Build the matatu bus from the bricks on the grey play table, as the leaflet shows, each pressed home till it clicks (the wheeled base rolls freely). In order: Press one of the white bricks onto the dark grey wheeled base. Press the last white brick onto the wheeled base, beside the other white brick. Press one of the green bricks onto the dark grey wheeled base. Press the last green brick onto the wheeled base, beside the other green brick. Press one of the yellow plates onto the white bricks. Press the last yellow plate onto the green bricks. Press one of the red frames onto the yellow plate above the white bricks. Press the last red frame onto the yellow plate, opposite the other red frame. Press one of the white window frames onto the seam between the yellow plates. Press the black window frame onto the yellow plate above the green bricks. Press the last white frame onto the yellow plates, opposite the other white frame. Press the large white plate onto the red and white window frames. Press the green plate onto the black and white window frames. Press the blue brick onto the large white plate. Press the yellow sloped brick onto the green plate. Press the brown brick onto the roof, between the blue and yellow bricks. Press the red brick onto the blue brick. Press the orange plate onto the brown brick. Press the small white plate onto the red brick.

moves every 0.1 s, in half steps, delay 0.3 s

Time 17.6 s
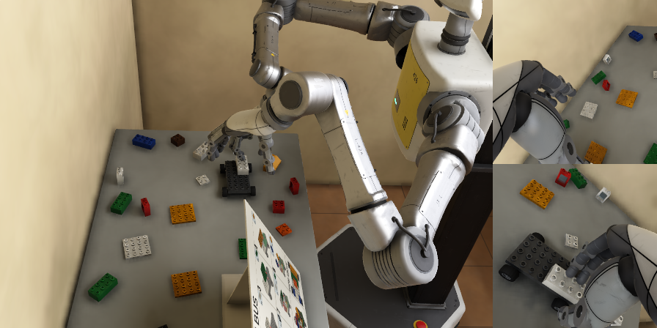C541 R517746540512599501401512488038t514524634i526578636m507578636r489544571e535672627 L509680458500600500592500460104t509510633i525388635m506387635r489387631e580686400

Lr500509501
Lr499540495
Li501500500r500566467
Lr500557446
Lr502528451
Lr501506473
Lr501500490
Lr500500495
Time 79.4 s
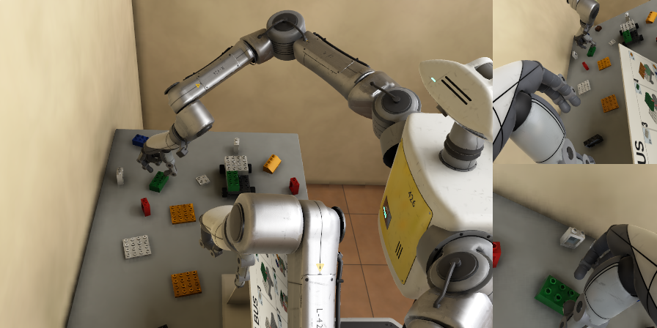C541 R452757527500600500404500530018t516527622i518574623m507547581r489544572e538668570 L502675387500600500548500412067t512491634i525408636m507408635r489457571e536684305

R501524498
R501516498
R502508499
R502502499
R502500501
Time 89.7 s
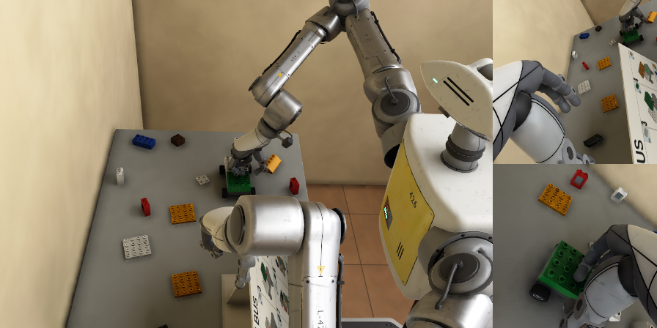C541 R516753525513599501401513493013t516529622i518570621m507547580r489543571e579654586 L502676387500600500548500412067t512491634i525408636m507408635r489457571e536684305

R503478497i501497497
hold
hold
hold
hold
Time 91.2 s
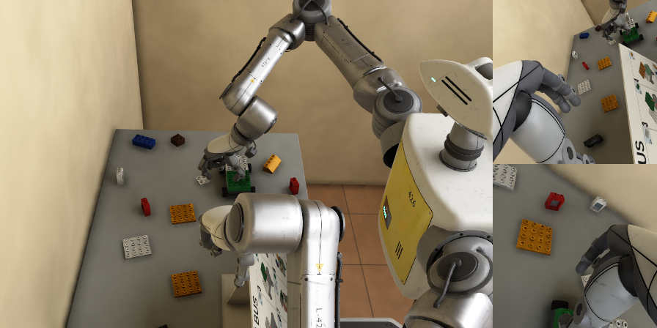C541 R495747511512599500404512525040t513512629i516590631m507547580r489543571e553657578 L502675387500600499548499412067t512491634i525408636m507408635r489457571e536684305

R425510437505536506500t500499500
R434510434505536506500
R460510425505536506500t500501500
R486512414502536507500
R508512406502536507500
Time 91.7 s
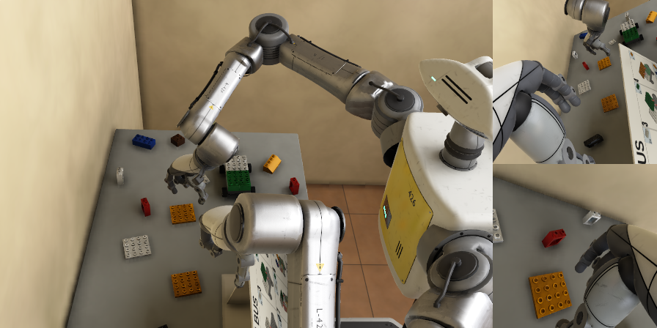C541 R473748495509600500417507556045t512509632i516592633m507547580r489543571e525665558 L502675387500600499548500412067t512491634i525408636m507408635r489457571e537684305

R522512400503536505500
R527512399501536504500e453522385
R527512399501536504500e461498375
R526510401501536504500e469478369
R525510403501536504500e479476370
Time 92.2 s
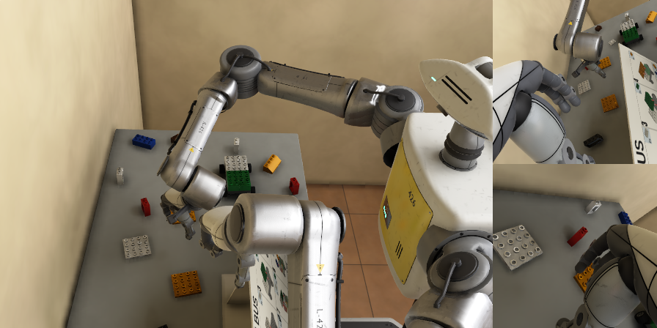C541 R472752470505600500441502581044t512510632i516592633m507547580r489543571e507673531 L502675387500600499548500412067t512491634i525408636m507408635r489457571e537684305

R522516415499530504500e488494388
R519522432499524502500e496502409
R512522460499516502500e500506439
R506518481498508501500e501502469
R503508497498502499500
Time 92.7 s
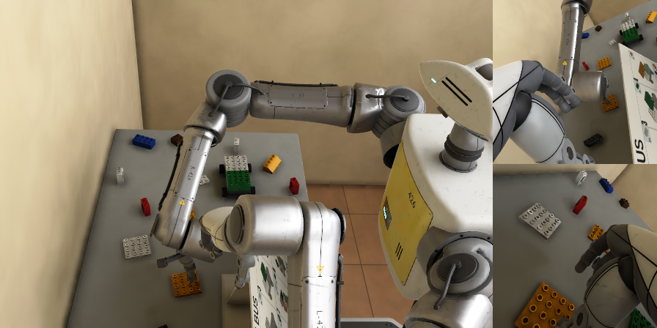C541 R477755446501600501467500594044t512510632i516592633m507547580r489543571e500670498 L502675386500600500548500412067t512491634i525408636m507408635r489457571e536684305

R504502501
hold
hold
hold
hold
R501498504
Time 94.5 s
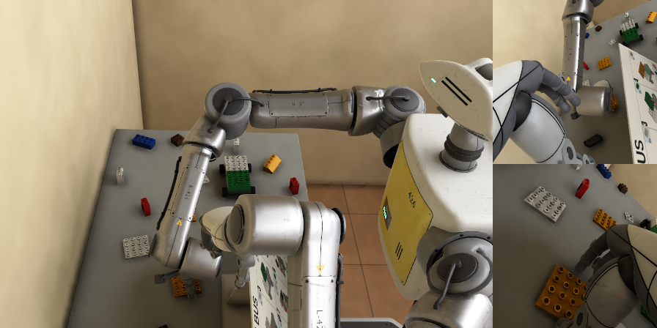C541 R478764441500600500475500597044t512510632i516592633m507547580r489543571e500673488 L502675387500600500548500412067t512491634i525408636m507408635r489457571e536684305

Rt500499500
hold
Ri501500500
Rt500502498i500499498
R502506501t501505495i500495495
R502508501499498498500
R501506502t501505495i500494495
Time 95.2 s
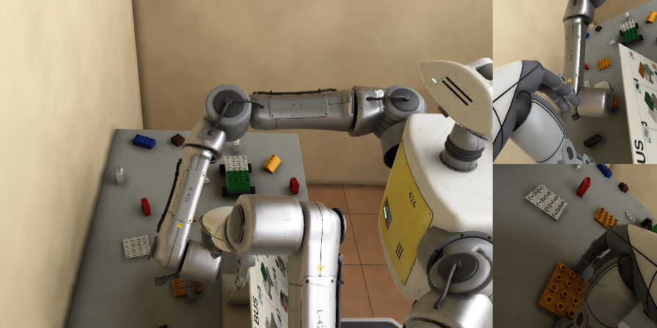C541 R478764441499600500475499597044t512510631i516592633m507547580r489543571e500674488 L503675387500600500548500412067t512491634i525408636m507408635r489457571e536684305

R501504502498500499500t501503499i501498501
Rt500504501i501495501m500500499r500500499
R502500501t499505502i501493502m500500497r500500497
Rt500505501i501493500m500500496
Rt500505499i501493499r500500497
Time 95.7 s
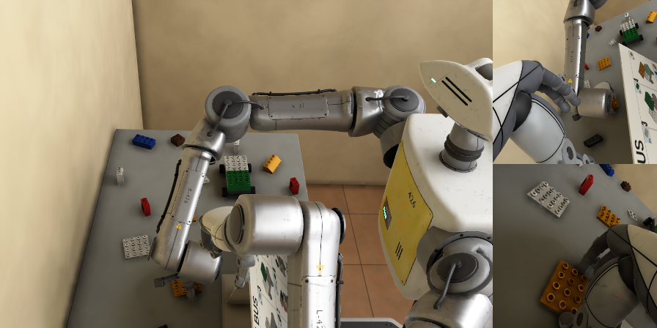C541 R478766441500600500475500597037t513515626i516588627m507547580r489543571e500675488 L502675387500600500548500412067t512491634i525408636m507408635r489457571e536684305

Rt500505499m500500497r500500497
Rt500505499m500500497
Rt500505500m500500497r500501498
hold
R501500502
R501490502500496500500
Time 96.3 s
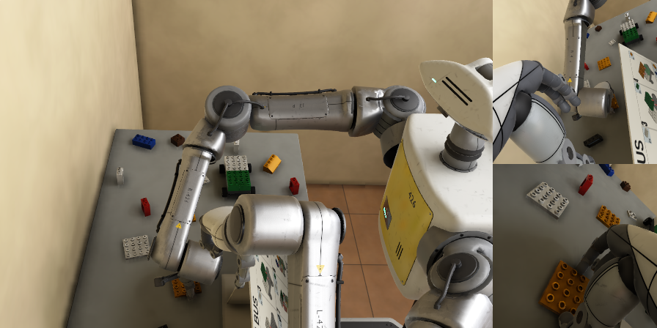C541 R478765441500600500475500597036t513515627i516588628m507547575r489543567e500675488 L502675387500600500548500412067t512491634i525408636m507408635r489457571e536684305

R499476504500492500500
R491460516500486500500t500504499r500501499
R482452532500480500500t500505499i500495499m500501499
R465460554500476500500t500506499m500501498r500501498
R451472571500474500500t500507499i501493499m500501497r500501497
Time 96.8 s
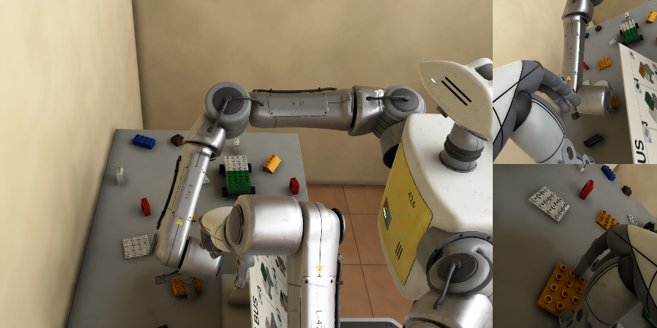C541 R478762441501600500471500596032t514517627i517584628m507547573r489544565e500673489 L502675387500600500548500412067t512491634i525408636m507408635r489457571e536684305

R443480583500472500500t500508498i501493498m500500497
R438484586500472500500t500508498r500501498
R438486588499472502500t500508498m500500498r500500498
R438486588499472502500t500507498i501492498
R440486588499472502500
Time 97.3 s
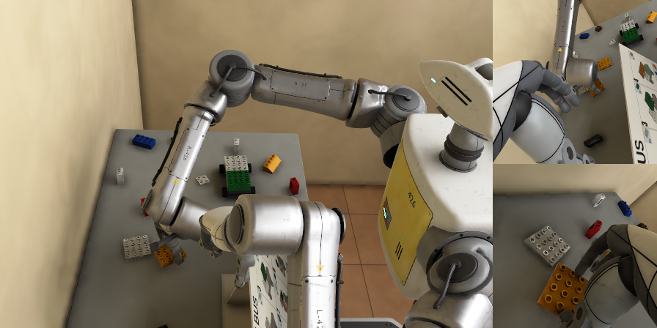C541 R465754458501600500449501586033t514517627i517585628m507548570r489546562e501662505 L502675387500600500548500412067t512491634i525408636m507408635r489457571e536684305

R442488587499472502500
R450490587500472500500
R468490584500472500500t500508499
R505492579498472501500
R540494573498472501500
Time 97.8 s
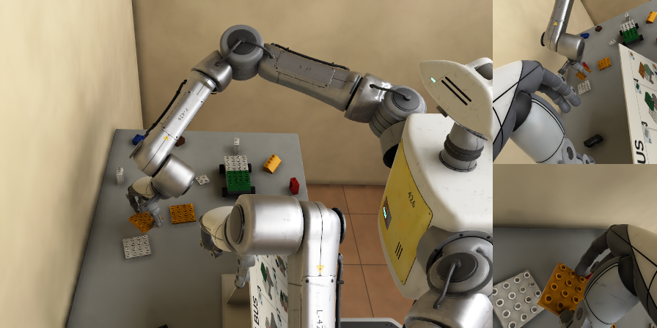C541 R450751479501600500430501571033t514517626i517585628m507548568r489546560e507657526 L502675387500600500548500412067t512491634i525408636m507408635r489457571e537684305

R568492567499472502500
R583492565499472502500
R590494563500472500500
R590494563501474498500
R587494564501474498500
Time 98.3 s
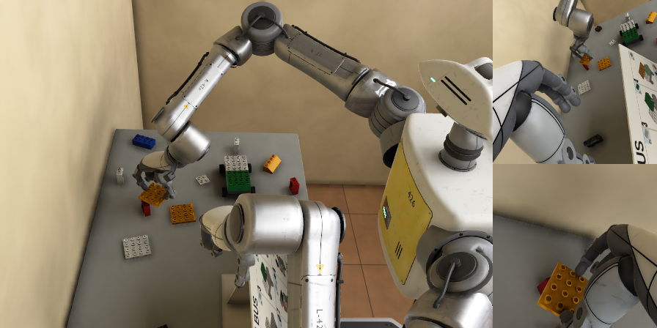C541 R453750500500600500413501550033t514517626i517584627m507548568r489546560e520653548 L502675387500600500548500412067t512491634i525408636m507408635r489457571e537684305

R587494564499472498500e596484569
R589496565498472499500
R589498565500472500500
R588498562501472498500
R586500562501472498500
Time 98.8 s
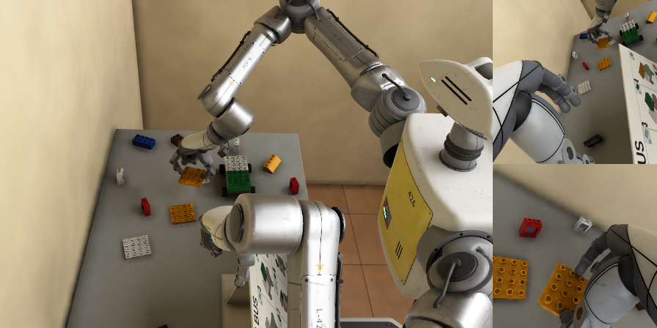C541 R477748517500600500403501525033t514517626i517584627m507548568r489546560e544648570 L502675387500600500548500412067t512491634i525408636m507408635r489457571e537684305

R577504557498474499500
R566510550498478499500
R544512532501484498500
R524512516501488498500
R511508505
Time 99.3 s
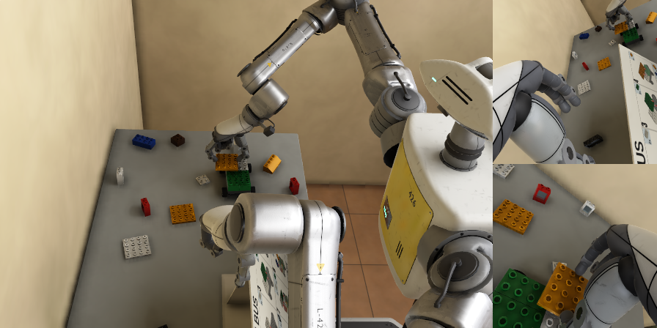C541 R500748534500600500400500499033t514517626i517584627m507548568r489546560e577648584 L503675387500600500548500412067t512491634i525408636m507408635r489457571e536684305

R504502501
hold
hold
hold
R502498499
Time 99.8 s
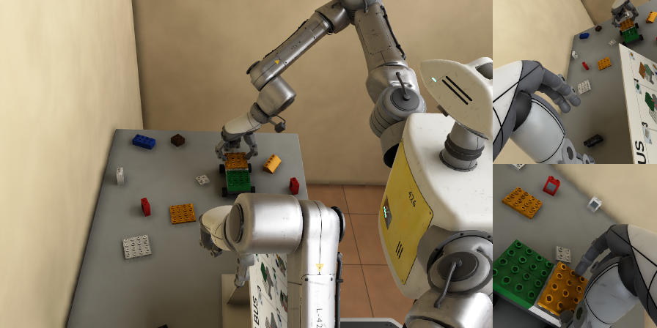C541 R507751539501600500401501490033t514517626i517584627m507548568r489546560e586649586 L502675387500600500548500412067t512491634i525408636m507408635r489457571e536684305

R502496499
hold
hold
hold
hold
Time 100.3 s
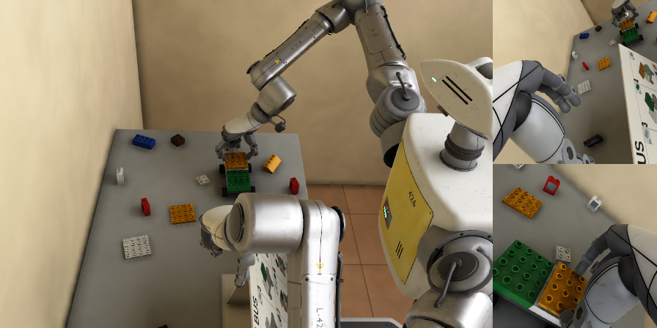C541 R507751539501600500401501490033t514517626i517585627m507548568r489546560e586649586 L502675387500600500548500412067t512491634i525408636m507408635r489457571e536684305

hold
R501498496
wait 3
R502496499
R502494499
hold
hold
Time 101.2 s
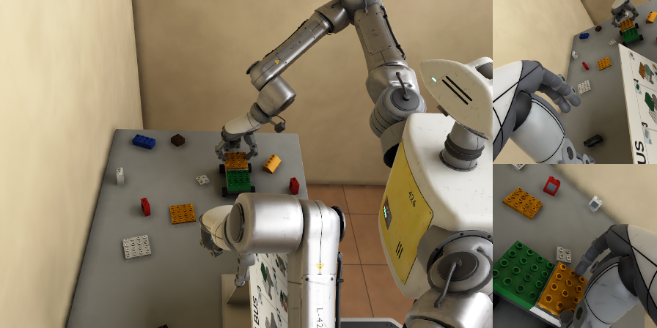C541 R507751539501600500401501490033t514517626i517585627m507548568r489546560e586649586 L502675387500600500548500412067t512491634i525408636m507408635r489457571e536684305

hold
R502498499496498501500
R504498501493498504500
R504500501
R504502499
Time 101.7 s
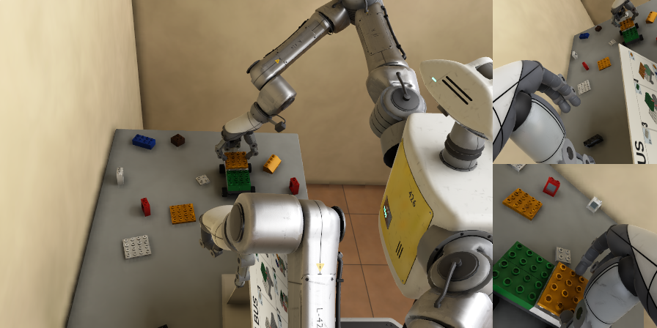C541 R507750538501600499401501489033t514517626i517585627m507548568r489546560e586649586 L502675387500600500548500412067t512491634i525408636m507408635r489457571e536684305

R502502499
R502500499
hold
R499498498
hold
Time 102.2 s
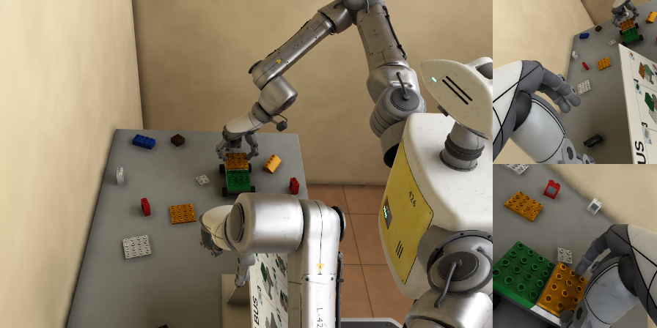C541 R507751539499600496401499489033t514517626i517585627m507548568r489546560e588649586 L502675387500600500548500412067t512491634i525408636m507408635r489457571e536684305

R502500499
R504504501
R502510501
R502518499t502506499i499495498
R502522501t502505499i499496499m500500502r500500502
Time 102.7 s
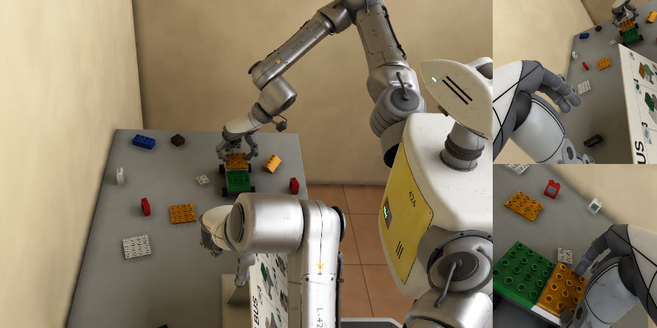C541 R507751538499600496401499489033t514517626i517584627m507548568r489546560e587649586 L502675387500600500548500412067t512491634i525408636m507408635r489457571e536684305

R503510503
R503496505t500506501i501495501m500500503r500499503
R503494503t500508499i501493499m500500501
Rt500509498i501492498r499500500
Rt500509498i501491498m500500498r500501498
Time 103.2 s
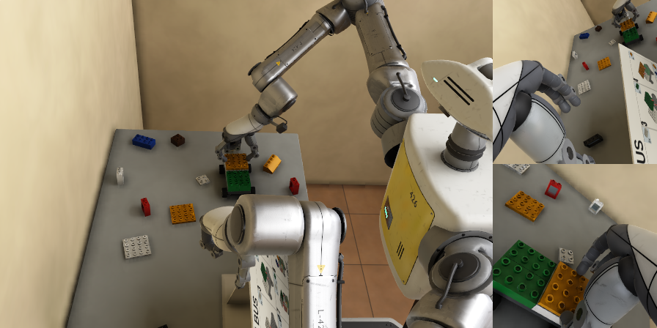C541 R507752538499600496401499489034t514516625i516585626m507548570r489546562e586649586 L502676387500600500548500412067t512491634i525408636m507408635r489457571e536684305

hold
hold
hold
Rt500507499i501493499m500500499r500500499
Rt500502500i500498500m500500499r499500500
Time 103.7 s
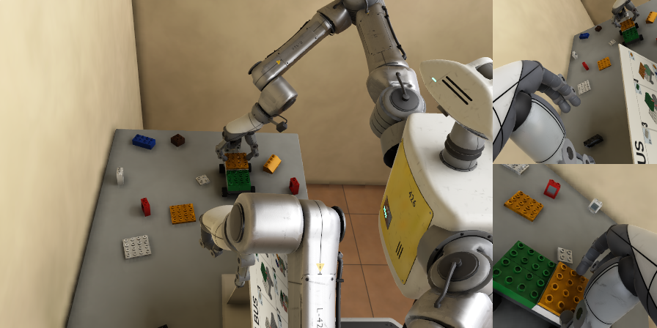C541 R507751539499600496401499489034t514516625i516585626m507548569r489546561e587649586 L502675387500600500548500412067t512491634i525408636m507408635r489457571e536684305

Rt500499500i500500501m500500501r500500501
Rt500499501i500501501m500500501r500500501
Rt500498502
Ri500502502
Rt499497503i500504504
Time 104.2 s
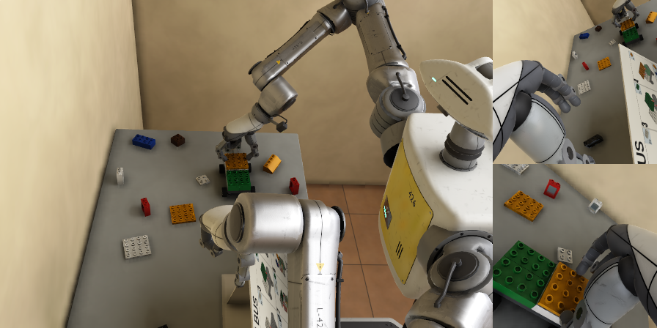C541 R507751539499600496401499489034t514516625i516585627m507548569r489546561e587649586 L502675387500600500548500412067t512491634i525408636m507408635r489457571e536684305

Ri500504504
Ri500503503
Ri500501501
R502496499t500499501m500499504r500499503
R506484500501500498500m500500506r500499505
R515474500t500498501m500499508r500498507
R532478504504500495500m500500506
R550488507505498491500m500500505r500499504
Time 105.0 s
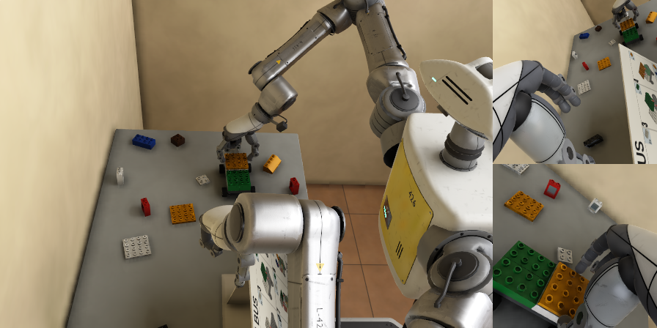C541 R507751539500600496401499489041t513512630i516591632m507547571r489546563e588649586 L502675387500600500548500412067t512491634i525408636m507408635r489457571e536684305

R553494506505498489500r500499503
R547498504505500491500e534508500
R527512502504500495500r500500501
R508526500
R502534501
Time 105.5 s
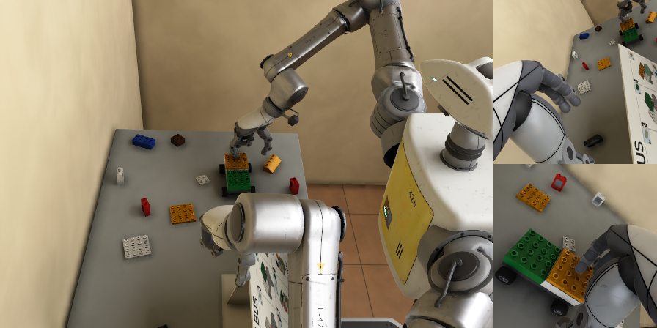C541 R518747540506600500401506488042t512511630i516591632m507547580r489543571e598649586 L503675387500600500548500412067t512491634i525408636m507408635r489457571e536684305

R504540501
R505540504i501505502
R506528506i502508503
R506496508i502509503
R500468506i502510503
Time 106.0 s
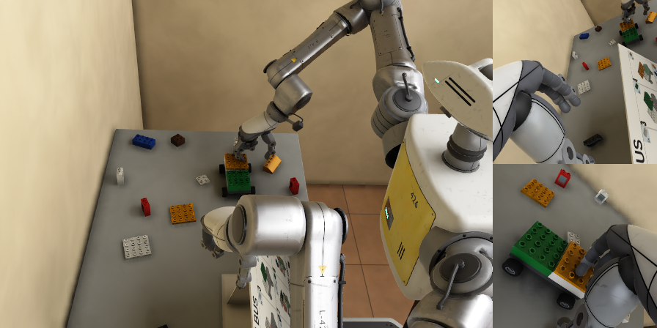C541 R519750539504600501401504488039t512511630i515585629m507547580r489544571e598649586 L503675386500600500548500412067t512491634i525408636m507408635r489457571e536684305

R470470497
R449490491i500501500
R461516490i499497500
R487530496i499496500
R504538501i499498500
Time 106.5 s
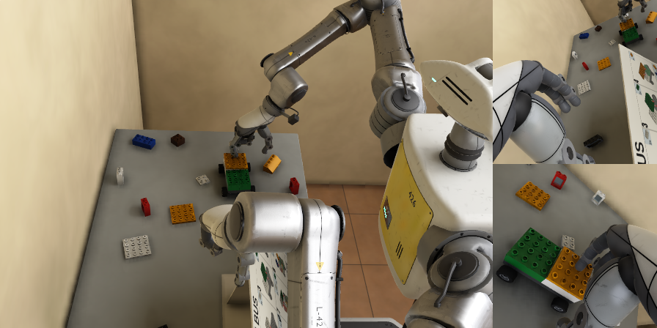C541 R515746540507600501401507488045t512510630i517595632m507547580r489544571e599650586 L503675387500600499548500412067t512491634i525408636m507408635r489457571e536684305

R507546504
R509544505
R508534507i501500503
R510502509
R514472508i502500505
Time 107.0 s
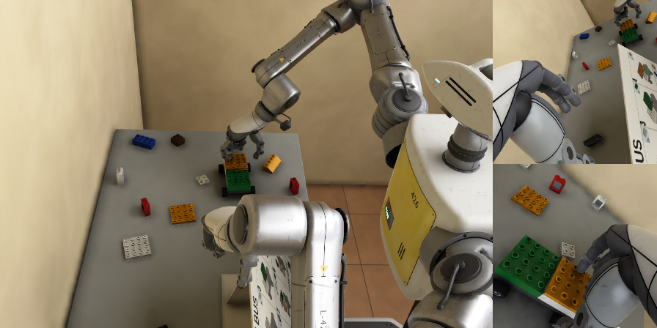C541 R511750538503600500401503488042t512511630i515590629m507547580r489544571e589649586 L503675386500600500548500412067t512491634i525408636m507408635r489457571e536684305

R536474507
R560490504i500499500
R548514502
R519530500
R500538500i500501499
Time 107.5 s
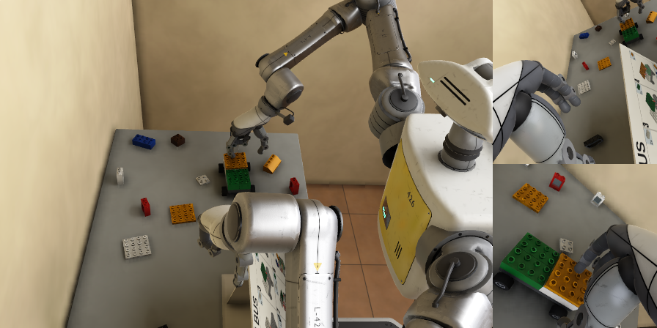C541 R516747540507600501401507488042t512511630i517591633m507547580r489544571e596649586 L502675388500600499548499412067t512491634i525408636m507408635r489457571e536684305

R500538500
R505536504i500506501
R506524506i500508503
R506490508i500509504
R505456506i500510504
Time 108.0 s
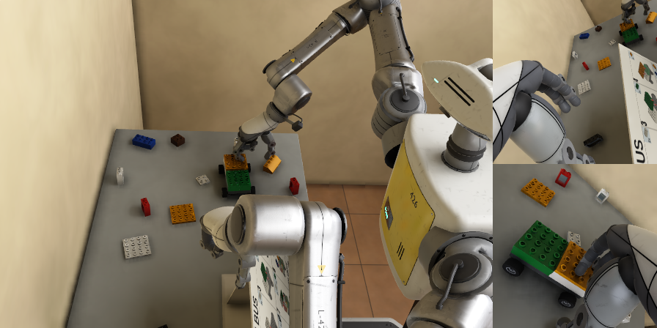C541 R519751540505600501401505488039t512511630i516585629m507547580r489544571e597649586 L503675387500600500548500412067t512491634i525408636m507408635r489457571e536684305

R502456501i500507502
R503476497i500499500
Ri500496499
hold
hold
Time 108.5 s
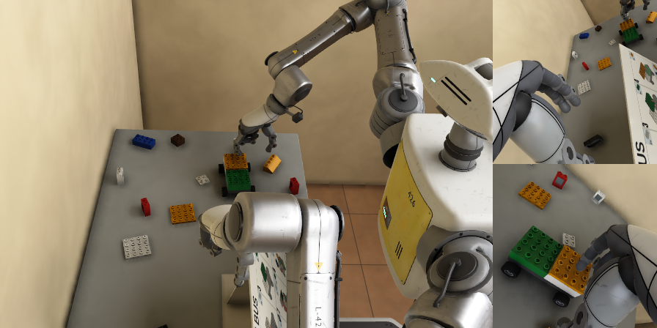C541 R520745541507600501401507488045t512511630i516595633m507547580r489544571e603649586 L502675388500600499548499412067t512491634i525408636m507408635r489457571e536684305

Ri500499500
hold
R504498501
hold
hold
R501500498
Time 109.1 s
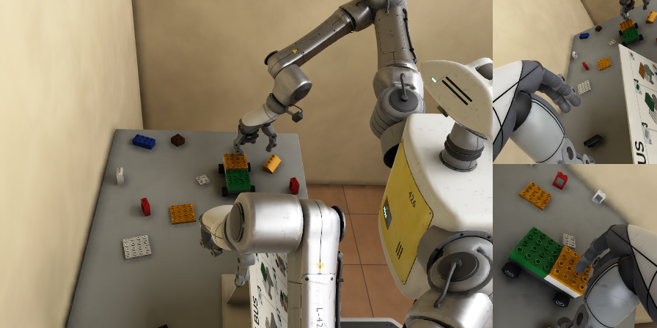C541 R520744540508600501401508488042t512511630i516591632m507547580r489544571e603649586 L502675387500600500548500412067t512491634i525408636m507408635r489457571e536684305

hold
R495498494t500499501i500502501
R484498483
R466500467499498502500i500501501
R448500451499496502500
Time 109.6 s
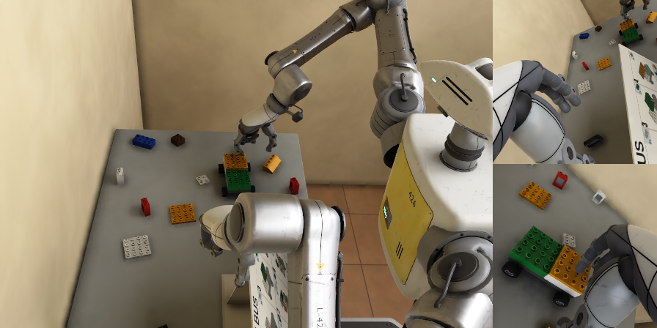C541 R520745541508600501401508488042t512511630i516591632m507547580r489544571e603649586 L502675387500600500548500412067t512491634i525408636m507408635r489457571e536684305

R433500438499496502500
R427498432501496504500e375490479
R425498429500496506500
R425496429500494506500
R427502430499494504500
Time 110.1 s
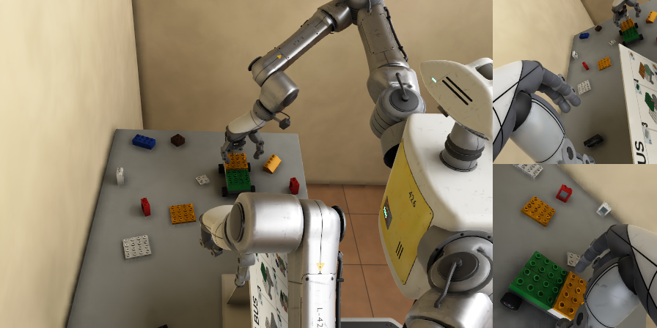C541 R511745533507600501401507486044t512510631i516592633m507547580r489544571e585649585 L502675387500600499548500412067t512491634i525408636m507408635r489457571e536684305

R427506432499496504500
R428516434499496504500
R432528435498496506500
R440542444498496506500
R453550454501496504500e426534454
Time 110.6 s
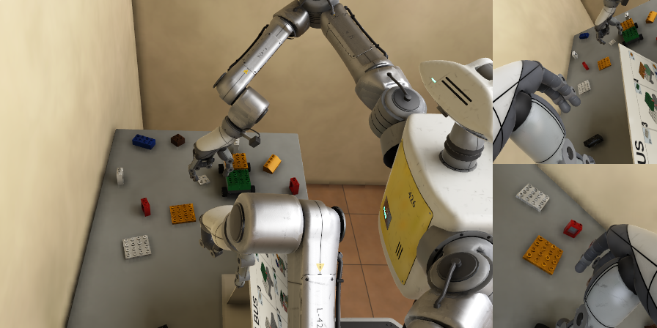C541 R487746512504600501402504482044t512510631i516592633m507547580r489544571e554648576 L502675387500600499548500412067t512491634i525408636m507408635r489457571e536684305

R468546469e446532465
R484536485499498504500e467526477
R495522494e486518492
hold
hold
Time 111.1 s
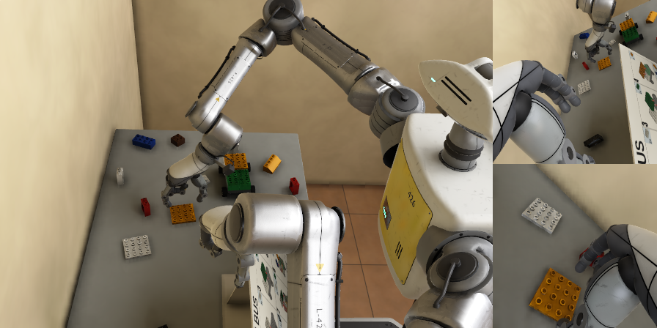C541 R472757498501600501402502478044t512510631i516592633m507547580r489544571e533655564 L502675387500600500548500412067t512491634i525408636m507408635r489457571e536684305

hold
hold
R503510503500502500500
R503522505
R503524505
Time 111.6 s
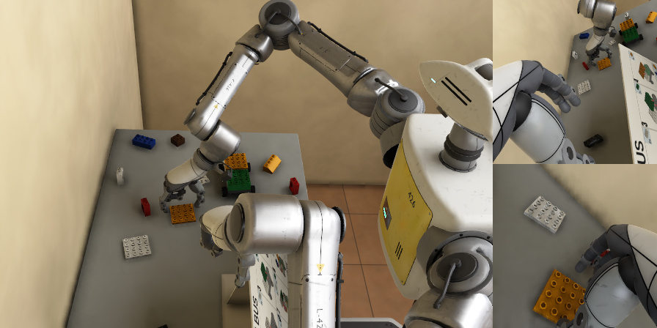C541 R471760497500600500403500478044t512510631i516592633m507547580r489544571e532657563 L502675387500600500548500412067t512491634i525408636m507408635r489457571e536684305

R503518503
R502510501
hold
hold
hold
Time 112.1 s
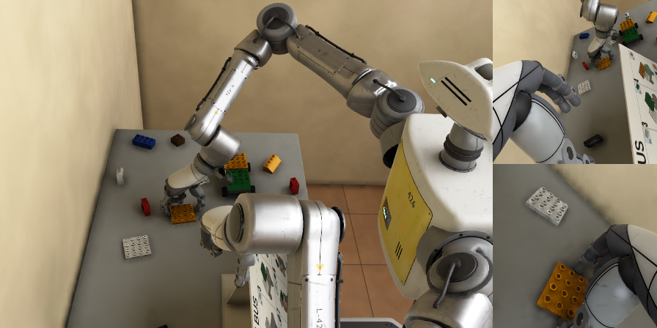C541 R471765498500600500402500478044t512510631i516592633m507547580r489544571e531660563 L502675387500600500548500412067t512491634i525408636m507408635r489457571e536684305

R502506499t501503497i500497497
R502508499t501505495i500495495
R502508499i500495495
R501504498502500501500t501505495i500495495
Rt500502501i500497501
R502500499500500500500t500505501i501494501m500500498r500500498
Rt500505502i501494502m500500496r500500497
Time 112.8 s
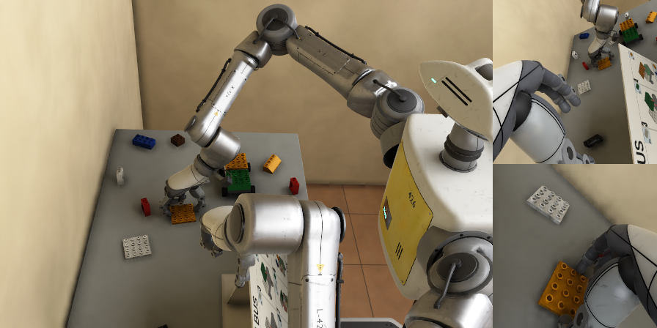C541 R471766498500600500402500479038t513513627i516589628m507547580r489544571e531661563 L502675387500600500548500412067t512491634i525408636m507408635r489457571e536684305

Rt500507499i501493499r500500497
Rt500506499m500500497r500500497
Rt500506499m500500497r500500497
hold
Rt500506499m500500498r500501498
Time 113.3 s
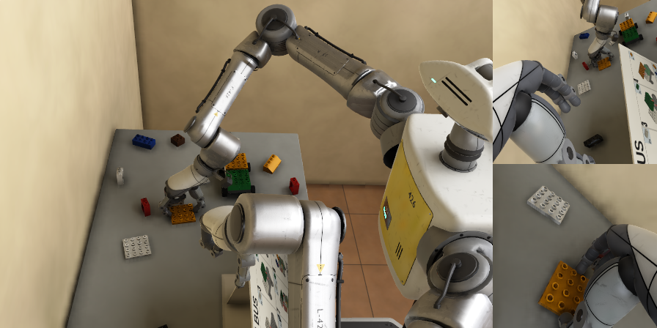C541 R471765498500600500402500478036t513515627i516587629m507548577r489544569e530661562 L503675387500600500548500412067t512491634i525408636m507408635r489457571e536684305

R502500501t500506499
R502490501t500506499m500500499r500501499
R504476501t500505500
R511456505t500504499
R521438513500502500500t500505499i500495499m500500499r500500499
R540432527500504500500t500506499i500494499m500500498r500501498
